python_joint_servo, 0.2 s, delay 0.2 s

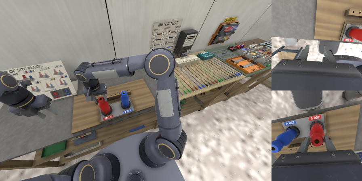R joints -27 42 25 84 -31 76 -112, 408 77 194, 0 0 -100, 11 99 0, 49. L joints 1 0 -3 102 -20 77 0, 367 318 249, 0 -1 -100, 1 -100 1, 48. Torso joints 531. Base. Camera 43 -24 678, 58 -21 -78, -34 -94 0
right.servo_j([-0.477, 0.733, 0.443, 1.459, -0.539, 1.328, -1.961])
right.gripper.move(0.049)
left.servo_j([0.024, -0.003, -0.054, 1.774, -0.352, 1.351, 0.003])
left.gripper.move(0.048)
torso.move(0.531)
base.move(0.000, 0.000, 0.000)

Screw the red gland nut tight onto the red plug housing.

right.servo_j([-0.479, 0.735, 0.442, 1.457, -0.538, 1.330, -1.962])
right.gripper.move(0.012)
